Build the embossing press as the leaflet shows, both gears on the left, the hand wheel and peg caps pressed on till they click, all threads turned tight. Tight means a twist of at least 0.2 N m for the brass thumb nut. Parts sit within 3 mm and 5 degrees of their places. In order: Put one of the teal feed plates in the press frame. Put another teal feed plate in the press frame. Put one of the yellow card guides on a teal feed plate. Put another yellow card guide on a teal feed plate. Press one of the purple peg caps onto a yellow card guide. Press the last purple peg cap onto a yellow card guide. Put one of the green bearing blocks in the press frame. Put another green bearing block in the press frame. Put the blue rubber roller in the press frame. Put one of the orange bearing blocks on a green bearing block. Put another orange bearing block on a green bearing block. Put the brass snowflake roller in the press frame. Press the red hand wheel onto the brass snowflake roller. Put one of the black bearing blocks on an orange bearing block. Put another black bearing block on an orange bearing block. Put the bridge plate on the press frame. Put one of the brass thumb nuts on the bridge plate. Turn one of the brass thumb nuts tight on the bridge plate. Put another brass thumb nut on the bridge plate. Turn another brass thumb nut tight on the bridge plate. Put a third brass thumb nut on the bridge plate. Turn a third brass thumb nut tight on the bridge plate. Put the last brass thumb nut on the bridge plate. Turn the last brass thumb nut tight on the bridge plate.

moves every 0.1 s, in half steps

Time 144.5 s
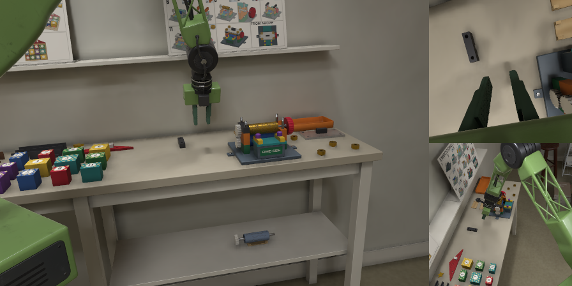C519 R486579518493595532598500520031e467418445

R414536560490498498500
R421534555490500498500
R438534545493500498500
R455536533
R479532521498500501500
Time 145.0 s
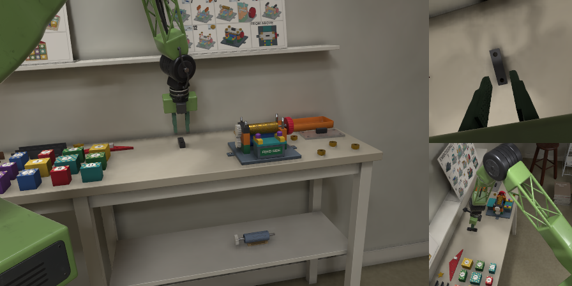C519 R469589530495596526598500520031e454427459

R491524511
R498512504500500500500
hold
hold
hold
R500514506
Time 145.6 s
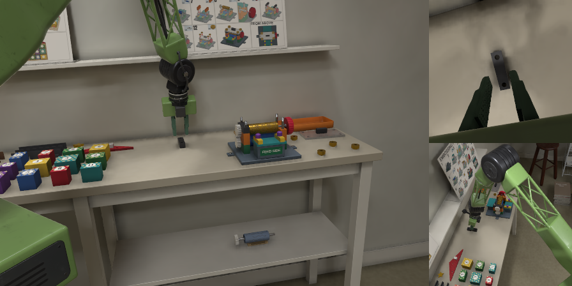C519 R468592531494597525598500520031e454430461

R499530508
R499540511
R498538510
R498528507
R500520506
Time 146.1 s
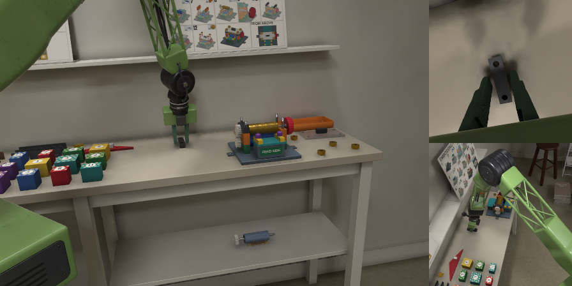C519 R468600533494597525598500521031e455437466

R500508503
hold
hold
R500500500500500500469
hold
